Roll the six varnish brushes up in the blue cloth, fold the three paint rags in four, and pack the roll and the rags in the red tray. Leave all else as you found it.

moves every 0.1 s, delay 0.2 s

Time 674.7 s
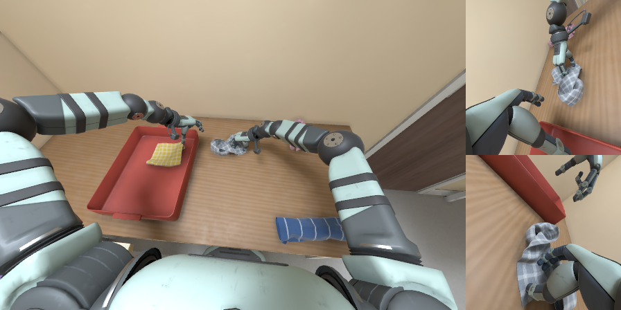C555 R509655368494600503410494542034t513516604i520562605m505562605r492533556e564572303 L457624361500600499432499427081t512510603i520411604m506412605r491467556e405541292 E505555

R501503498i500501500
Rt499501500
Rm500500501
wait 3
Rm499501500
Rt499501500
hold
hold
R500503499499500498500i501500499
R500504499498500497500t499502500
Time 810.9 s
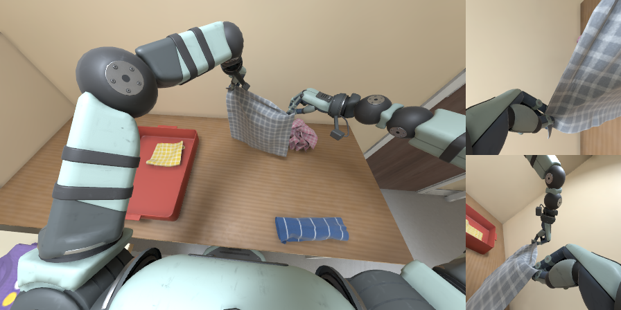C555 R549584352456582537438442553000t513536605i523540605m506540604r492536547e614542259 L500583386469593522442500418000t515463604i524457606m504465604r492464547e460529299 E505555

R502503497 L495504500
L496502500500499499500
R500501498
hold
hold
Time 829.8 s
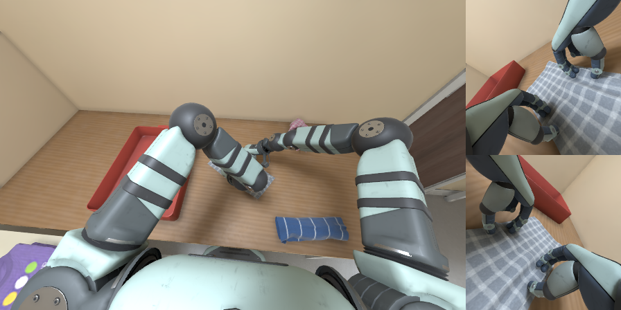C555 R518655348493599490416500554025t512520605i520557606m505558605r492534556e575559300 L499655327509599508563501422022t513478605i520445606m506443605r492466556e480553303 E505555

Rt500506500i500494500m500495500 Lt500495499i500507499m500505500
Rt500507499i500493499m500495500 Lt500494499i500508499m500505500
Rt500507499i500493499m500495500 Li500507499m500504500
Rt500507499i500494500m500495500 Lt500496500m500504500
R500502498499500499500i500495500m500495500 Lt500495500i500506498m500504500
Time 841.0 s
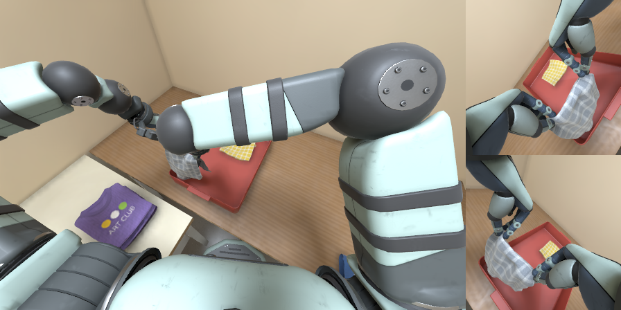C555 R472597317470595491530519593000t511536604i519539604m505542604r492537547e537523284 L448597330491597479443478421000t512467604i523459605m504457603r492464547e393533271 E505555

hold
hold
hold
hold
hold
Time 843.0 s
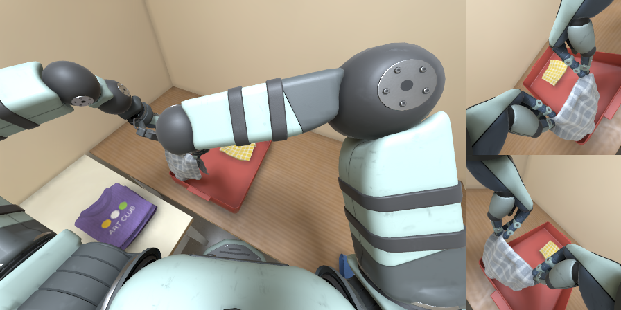C555 R472597317470595491530519593000t511536604i519539604m505542604r492537547e537523284 L448597330491597479443478421000t512467604i523459605m504457603r492464547e393533271 E505555

R505514503499501505500 L504514503499501505500
R506517504499501506500 L506518505499501506500
R505518504498502507500 L506519504498502507500
R504520502498502508500 L504519503498502507500
R504521501498502507500 L503520502498502507500
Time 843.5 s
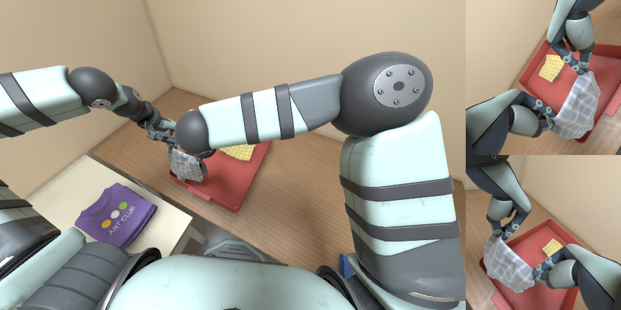C555 R474604319463592489530523593000t511536604i519539604m505542604r492537547e541526287 L449604331484596477443472423000t512467604i523460605m504457603r492464547e397532276 E505555

R503523501496501506500 L502523501496501506500
R502526502493500505500 L502526501494500505500
R502526502492500504500 L502526501493500504500
R502523502493500504500 L503524502493500504500
R503516503494500504500 L503517504494500503500
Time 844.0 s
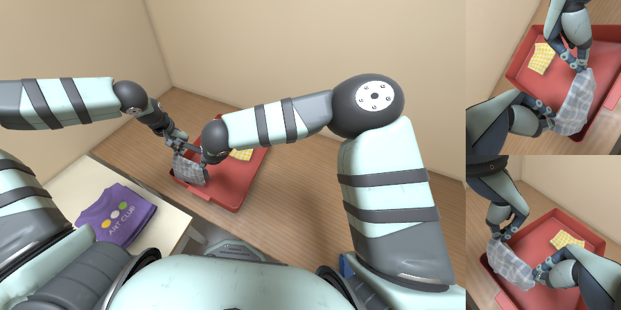C555 R474617320452586482529534589000t511536604i519539604m505542604r492537547e547535294 L450617333472591470445459427000t512467604i523460605m504457603r492464547e405532285 E505555

R506510507496500502500 L505509507496500502500
R510505515498500501500 L509504514497500501500
R513503522498500501500 L513503521498500501500
R515502527498500502500 L516503527499500501500
R516503529e513511504 L517503529499500501500
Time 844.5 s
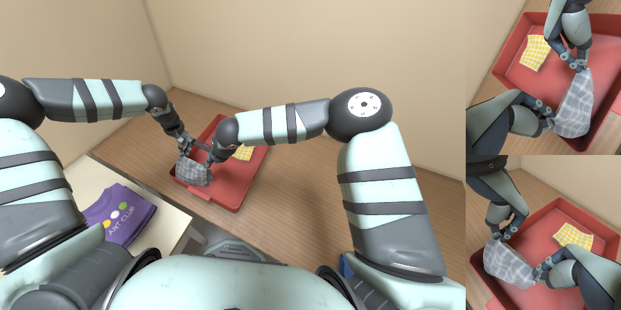C555 R477624326449582475527543586000t511536604i519539604m505542604r492537547e552543298 L453624338469587461447450431000t512467604i523460605m504457603r492464547e415534294 E505555

R516504527499500501500e508512504 L515504527499500501500
R514506524e504509503 L513506523499500501500
R512509521e502511504 L511509520
R511512519 L511512519
R510515517 L510515517
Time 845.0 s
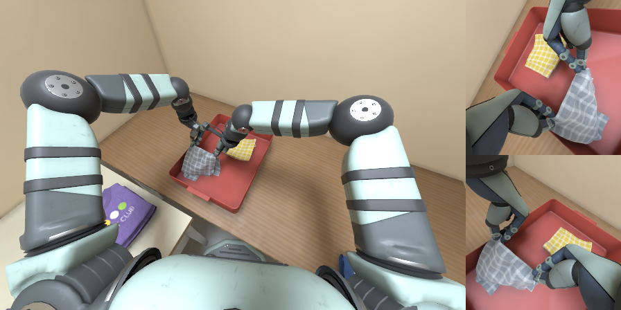C555 R485627340447581473526546585000t511536604i519539604m505542604r492537547e556547299 L460627353467585459448447433000t512467604i523460605m504457603r492464547e430539303 E505555

R509516516 L509517516
R508518513 L508517514
R507518511 L507517511
R506518510 L506518509
R505518508 L505519508
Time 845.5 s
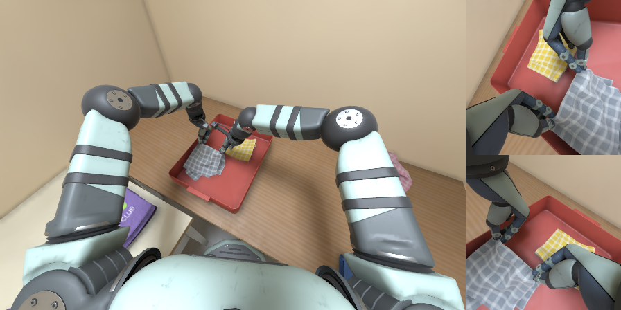C555 R490636349447581473526546585000t511536604i519539604m505542604r492537547e557554301 L465636362467585459448447433000t512467604i523460605m504457603r492464547e441548309 E505555

R504518507 L504518507
R504518506 L503517506
R504517505 L503517504
R503514503 L503515502
R502508501 L502508501
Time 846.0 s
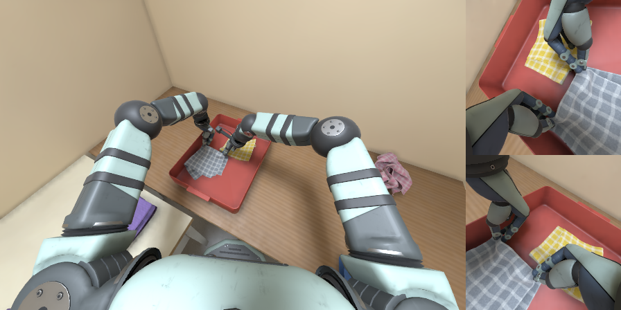C555 R492647354447581473526546585000t511536604i519539604m505542604r492537547e555562303 L468647367467585459448448433000t512467604i523460605m504457603r492464547e448559312 E505555

L500502499
hold
hold
hold
hold
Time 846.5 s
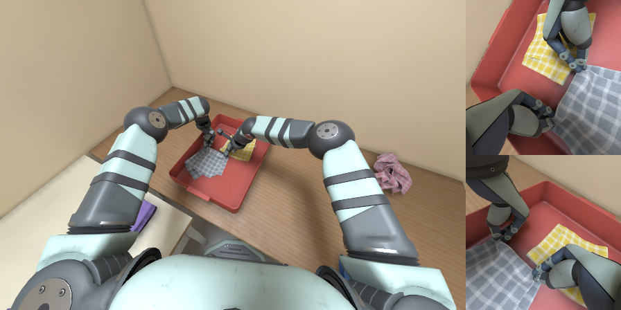C555 R493650355447581473526546585000t511536604i519539604m505542604r492537547e554565303 L468650368467585460448448432000t512467604i523460605m504457603r492464547e450563312 E505555

hold
R500500499499500500500
L499499498
hold
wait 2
Lt502483493i495507497m501505498r500500501
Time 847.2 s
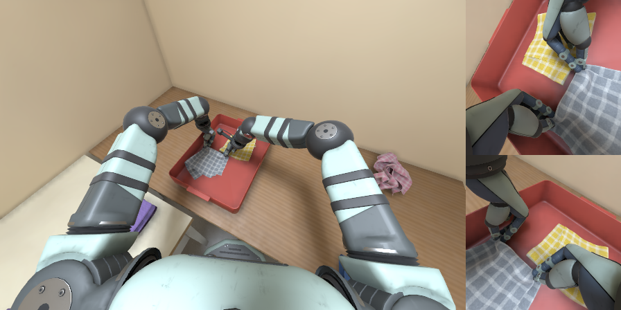C555 R492650355447580472526546585000t511536604i519539604m505542604r492537547e554565303 L468650368467585460448448432000t512467604i523460605m504457603r492464547e450563312 E505555

L501499499t501494497i497499500m501497500r500501504
Lt501508500i498487501m501488502r500502506
Lt500513500i500485500m500486501r500501505
Lt501515501i499483499m500487501r500501505
Lt500508500i499491499m500494500
L500498499t500503500i499497500
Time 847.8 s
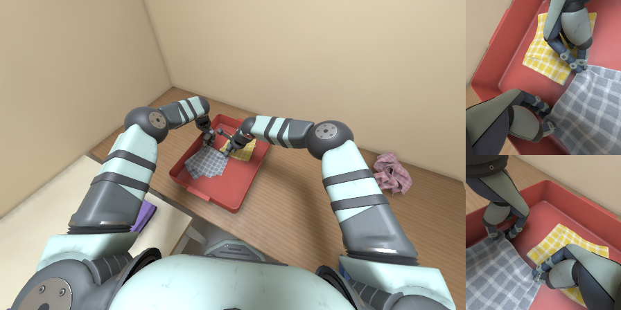C555 R492650355447580472526547584000t511536604i519539604m505542604r492537547e554565303 L468650368467585460448448432017t513475604i521447606m505445605r492466552e451563312 E505555

L500497499500499500500
L501491498502497500500
L502484496503494500500
L502477495504492499500e489486498
L502473495505492499500
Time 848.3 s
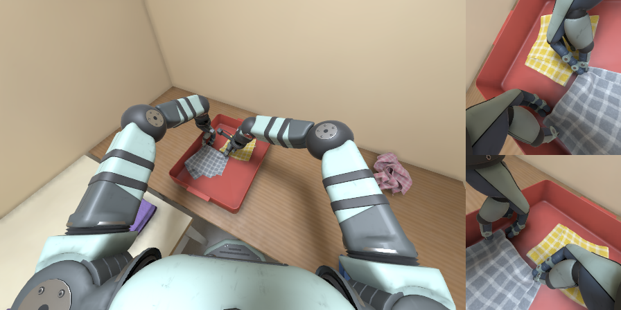C555 R492650355447580472526547584000t511536604i519539604m505542604r492537547e554565303 L468648368468586460450449430027t513480604i520441605m505441605r492466555e450561312 E505555

L502477495505491499500
L503485493505490500500
L503491489506488500500
L502494484507487499500
L501496478507486499500
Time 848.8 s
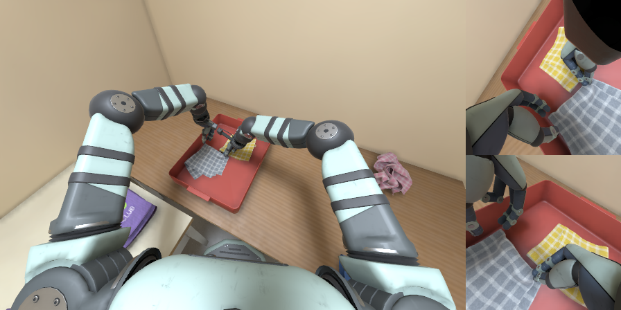C555 R493650355447580472526547584000t511536604i519539604m505542604r492537547e554565303 L470637366476590463463457418027t513480604i520441605m505441605r492466555e442551310 E505555

L501496474508486499500
L501496472508486499500
L502496470507486499500
L502497470507486499500
L502499471507486499500
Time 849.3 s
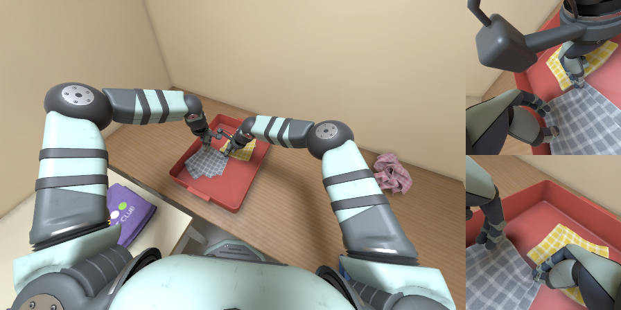C555 R493650355447580472526547584000t511536604i519539604m505542604r492537547e554565303 L471635353487595472486470405027t513480604i520441605m505441605r492466555e430545306 E505555

L503499474507486499500e500500500
L505501477507486499500
L505504479507486499500
L506508479508486499500
L507512480508486499500e530501507
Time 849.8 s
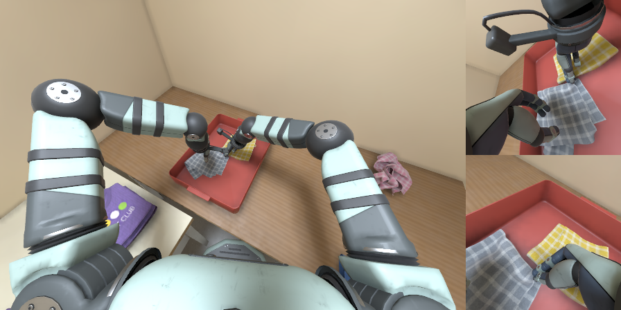C555 R493650355447580472526547584000t511536604i519539604m505542604r492537547e554565303 L473635340495598483512484402027t513480604i520441605m505441605r492466555e429543305 E505555

L508514481507486499500e539500506
L509516481507485499500e545502505
L508516482507486499500e545506503
L505510489505492499500e529505501
L501503496502497500500
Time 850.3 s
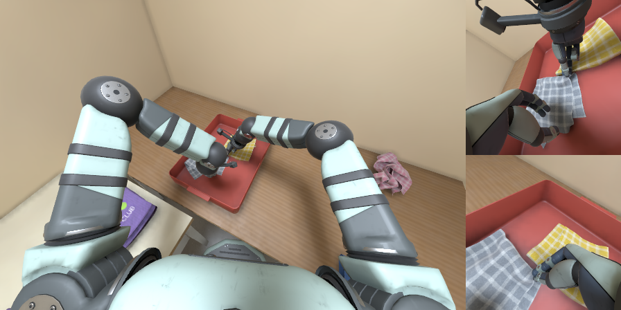C555 R492650355447580472526547584000t511536604i519539604m505542604r492537547e553565303 L476643330499600497537497407027t513480604i520441605m505441605r492466555e446543308 E505555

hold
hold
hold
hold
hold
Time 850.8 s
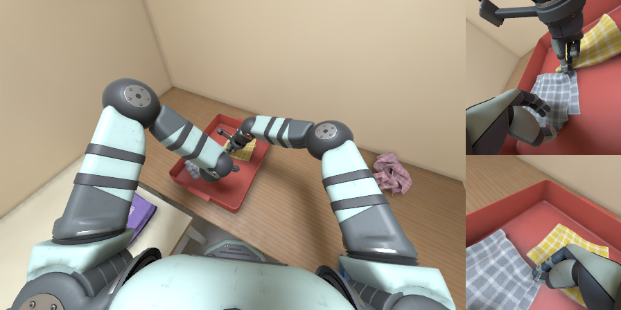C555 R493650355447580472526547584000t511536604i519539604m505542604r492537547e554565303 L477645328500600500542500409027t513480604i520441605m505441605r492466555e454544308 E505555

hold
L500499500
hold
hold
hold
L501502499500499500500
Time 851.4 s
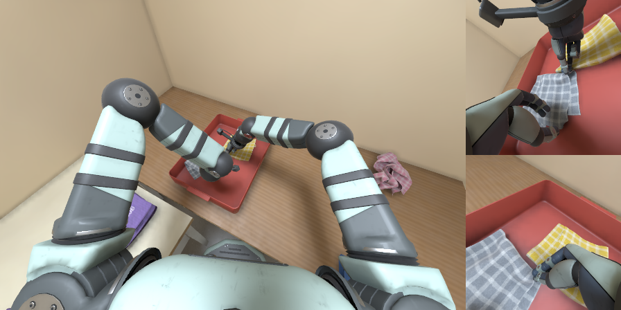C555 R492650355447580472526547584000t511536604i519539604m505542604r492537547e553565303 L477645329500600500541500409027t513480604i520441605m505441605r492466555e454544308 E505555

L501504498500498500500e508500499
L500506498500498500500e509500499
L500506498500497500500e508502500
L500507498500497500500e507505501
L500507498500497500500
L500507498500497500500
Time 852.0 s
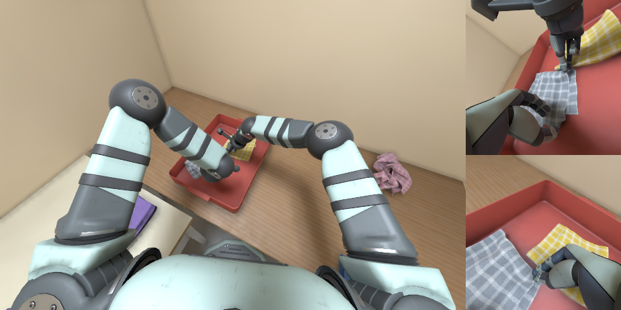C555 R492650355447580472526547584000t511536604i519539604m505542604r492537547e553565303 L477647329500600500545500411027t513480604i520441605m505441605r492466555e457545308 E505555

L500507497500497500500
L500507498500497500500
L500506498501497500500
L500506498501497500500
L500505498500498500500e507501499
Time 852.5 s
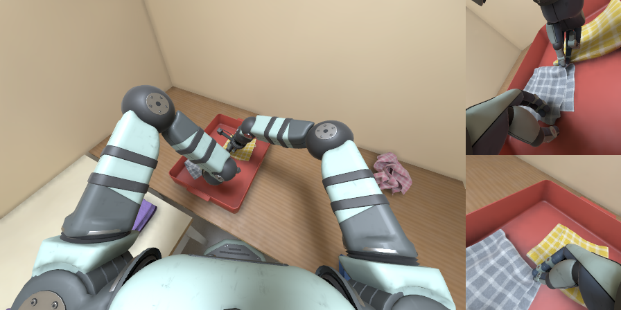C555 R492650355447580472526547584000t511536604i519539604m505542604r492537547e553565303 L477651328500600499550500413027t513480604i520441605m505441605r492466555e460548308 E505555

hold
L500500499
hold
hold
hold
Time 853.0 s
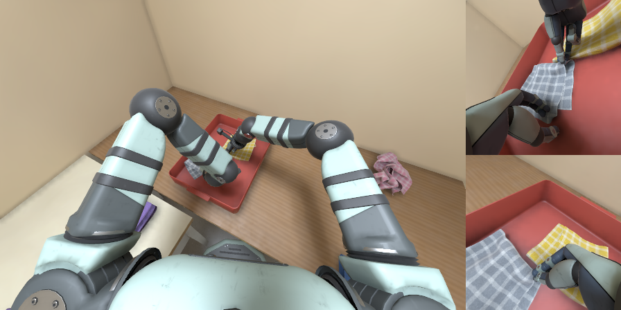C555 R492650355447580472526547585000t511536604i519539604m505542604r492537547e553565303 L477654328500600500552500415027t513480604i520441605m505441605r492466555e463549308 E505555

L500500499
L500501499
L500502499i501500500
L500502499
R500499499
hold
L501502499i500499500
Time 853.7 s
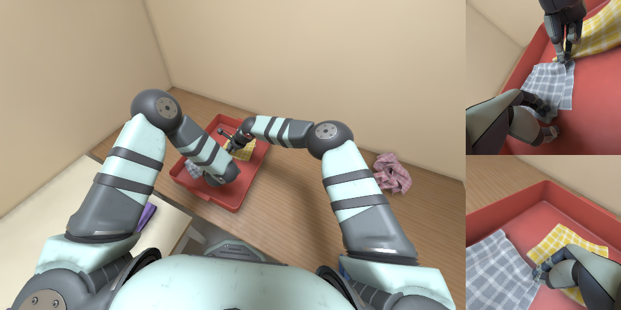C555 R492650355447580472526547584000t511536604i519539604m505542604r492537547e553565304 L477654328500600500552500415026t513480604i520442605m505441605r492466555e463550308 E505555

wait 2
Lt500499500i500500501m500501500
Lt500496500i500503500m500504500
L500502499t500496500i500504500m500504500
L500502500t500496500i500504500m500504500
L500502500t500496500i500504500m500504500
L500502499i500504500m500504500
L500501499t500497500i500504500m500504500
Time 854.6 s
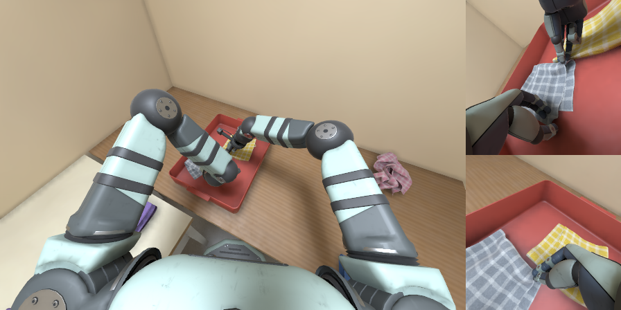C555 R492650355447580472526547585000t511536604i519539604m505542604r492537547e553565304 L476654329500600501552501415018t513476604i520446605m505446605r492466555e463550308 E505555

L500501499t500496500i500504500m500504500
L499501500t500496500i500504500m500505500
Lt500496500i500504500m500505500
L500502500t500496500i500504500m500505500
L500501500t500496500i500504500m500505500
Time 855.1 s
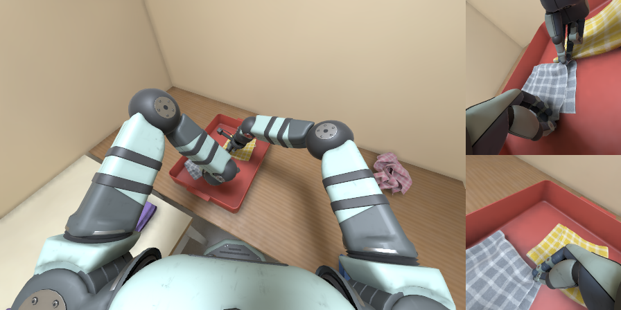C555 R492650355447580472526547584000t511536604i519539604m505542604r492537547e553565303 L476654329500600500552500415006t513471604i520452605m505452605r492466555e462549308 E505555

L500501499t500496500i500503501m500505500
L500502499t500495500i500504500m500505500
Lt500493500i500505500m500506500
Lt500496499i500504499m500502499
L500502498t500487496i498506498m499506497
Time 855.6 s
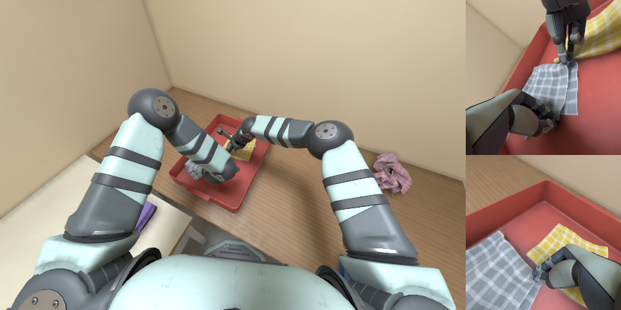C555 R492650355447580472526546585000t511536604i519539604m505542604r492537547e553565304 L476654330500600500552501415000t513470606i520457606m505457606r492466555e462549309 E505555

Lt500479492i497510496m499509495r500500498
Lt501473489i496511495m498512494
Lr500500497
hold
Lr500500498
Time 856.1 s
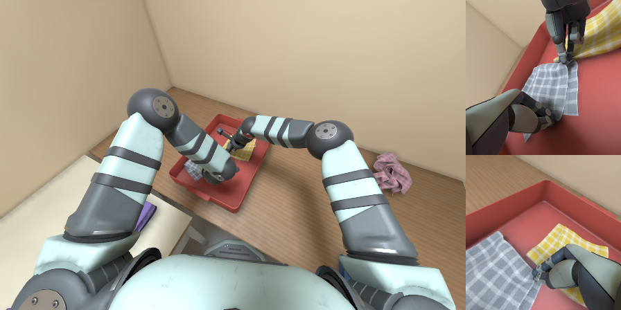C555 R492650355447580472526547584000t511536604i519539604m505542604r492537547e553565303 L476654330500600500552500415000t513463605i520462604m505463604r492466553e461549309 E505555

Lr500500498
L500499499r500500498
L500494500r500500498
L500489500i498508496r500500498
L499485500r500499498
L499484501
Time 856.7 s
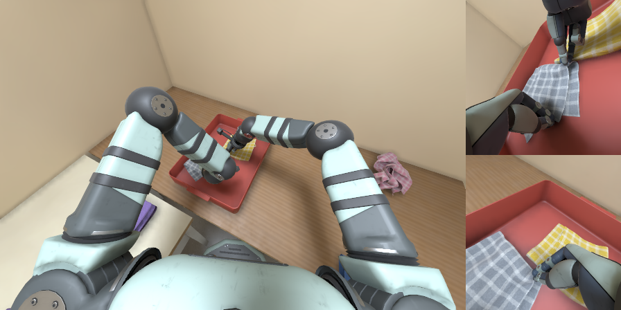C555 R492650355447580472526547584000t511536604i519539604m505542604r492537547e553565303 L476653330500600500552500415000t512464605i519461604m505464604r492466550e461548308 E505555

L499484501r500499499
L500485501r500499499
L500491500t501498499i504498501m500493502r500500501
L500497499r500501504
L500499499r500501505
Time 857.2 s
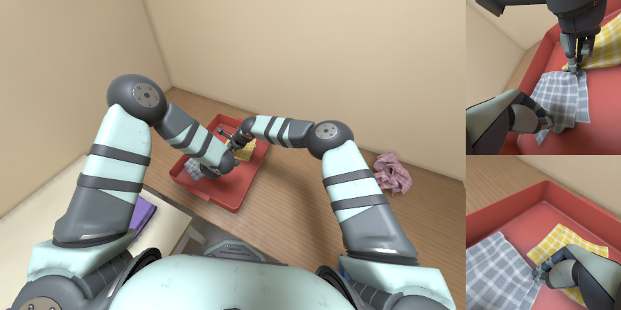C555 R492650355447580472526547584000t511536604i519539604m505542604r492537547e554565303 L475645331500600500552500415000t512465605i516461604m505465604r492465548e458542306 E505555

Lt500497499m500497501r500501504
Lt499496499
Li499502499
hold
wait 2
Li500502499
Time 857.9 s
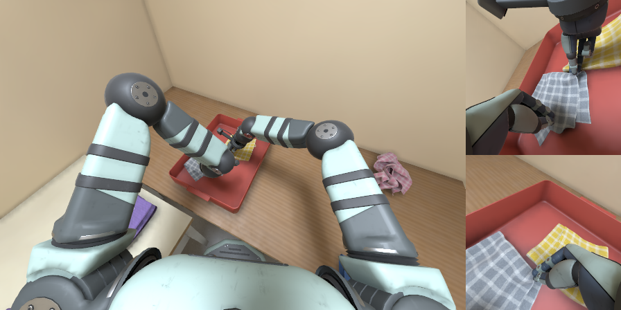C555 R492650355447580472526547584000t511536604i519539604m505542604r492537547e553565303 L475645331500600500552500415000t513463604i520457606m505460604r492466553e458541306 E505555

Lt500498498
Lm499499500
Lt500497498r500500499
Lr500499499
R500496498501500499500 L496493499500503500500t500499500i500499500m500497501
R499491497502498498500 L490484499500507500500t500510501i501492501m501488502r500500501
R498487497503497497500 L486478499500511500500t500519501i500483501m500483502r500501503
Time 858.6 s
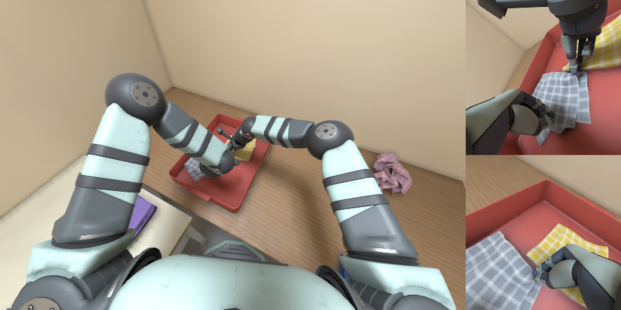C555 R492650355447580472526546585000t511536604i519539604m505542604r492537547e553565303 L475644331500600500552500414000t513463603i521457605m504460604r492466552e458541306 E505555

R497486497504497496500 L484476499500512500500t500521500i500482500m501480501r500501503
R497485496504497496500 L483476499501513499500t500514500
R498484496503497496500 L483476500500513500500i499494500
R498482496503496496500 L483476501500514500500t499502500i499498500
R497481496504496496500 L483476501500514500500t499500500m500500499e448492480
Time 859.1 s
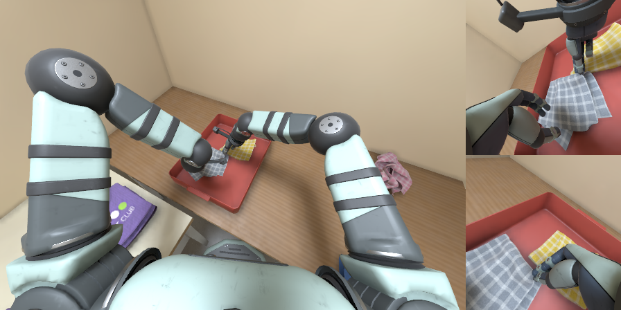C555 R492643354454585475525539589000t511536604i519539604m505543604r492537547e552559303 L467632331500600500532500405033t513484604i521438606m505438606r492466555e443530301 E505555

R497480495504496496500 L482477502500515500500
R497478495504495496500 L482478503500515500500
R496477495505494496500 L481480504500516500500
R496476495505493497500 L480481505501517501500
R496474494506491498500 L479482507501518501500
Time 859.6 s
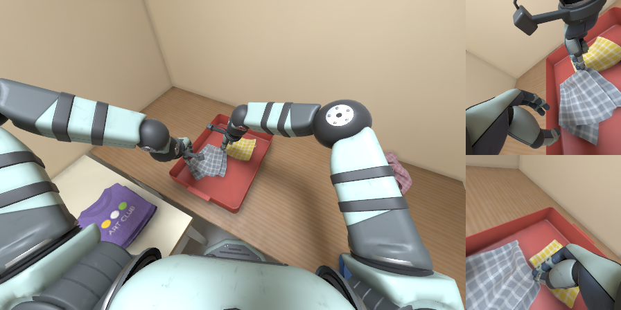C555 R490632353463590478520531593000t511537604i519539604m505543604r492537547e551550301 L457620333501600500505500400034t512484604i520437606m505438605r492466555e415526288 E505555

R496472494506491499500 L477483508500518501500
R495470494506491499500 L476483508500519500500
R495469493506490498500 L477484508500519500500
R495468492506490498500 L479485507500519501500
R495468492505490499500 L481485506500519501500
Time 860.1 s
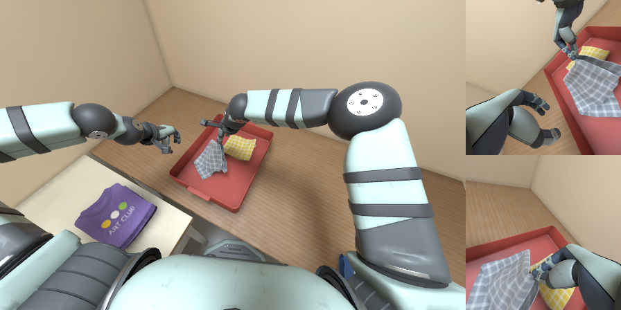C555 R487618350470594483505519598000t511537604i519538604m505543604r492537547e551540297 L444611338501600500471500404034t512484604i520437606m505437605r492466555e391536271 E505555

R496467493505490499500e504485491 L487484505500519501500
R497466493506490498500e505486491 L492483503501519501500
R499465493506488498500e507484489 L498482502501518500500
R501463492504485499500 L502482501500517500500
R504462491503484499500 L506481503500516501500
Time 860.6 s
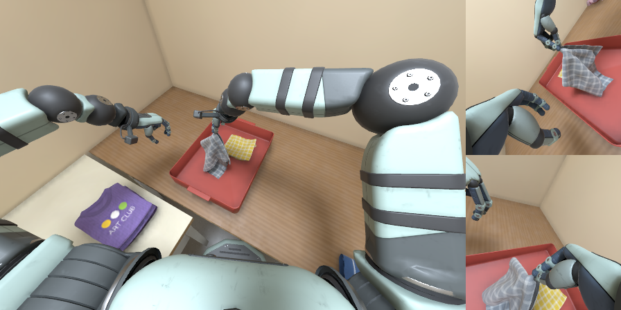C555 R485600347476596488486509599000t510536604i519538604m505543605r492537547e554529291 L436602341501600500439501420034t512484604i520437606m505437605r492466555e385541264 E505555

R506461490504484499500 L509481505500516501500
R508461489504484499500 L512482506500516500500
R510463488503484498500 L512483507500516500500
R510466488503484498500 L513484508500516500500
R510470488503484499500 L513486508500515500500
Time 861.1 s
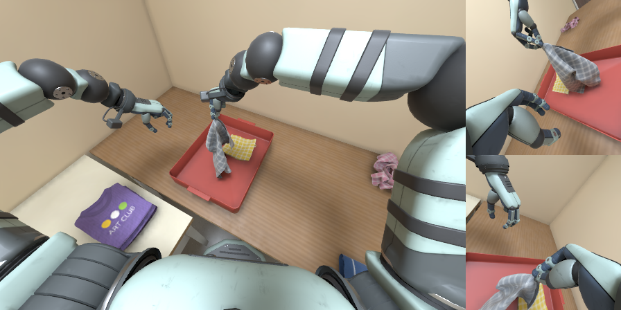C555 R487579342482598489457503590000t510537604i518538604m505543605r492537547e561520283 L440593344500600500418500443034t512484604i520437606m505437605r492466555e390535268 E505555

R511474487503484499500 L514489507500514500500
R512477486503485499500 L515491506499515500500
R513480485503485499500 L517492505498515500500
R515482483502484498500 L519492505498514499500
R516484482502485498500 L521493504498514499500
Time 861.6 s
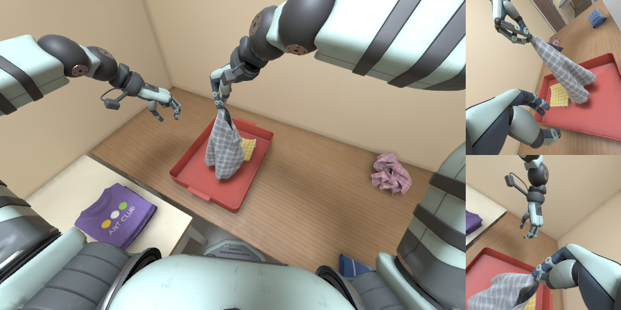C555 R493564336488599490432499574000t509537604i518537604m505544605r492537547e568515276 L448586349500600499405500470034t512484604i520437606m505437605r492466555e399529276 E505555

R516486482502486498500 L522494504498513500500
R517487482501486499500 L524494504498512500500
R518489482501486499500 L524495503498512500500
R518491482502487498500 L524497503498512500500
R517492482502488498500e513502493 L523497503498511499500
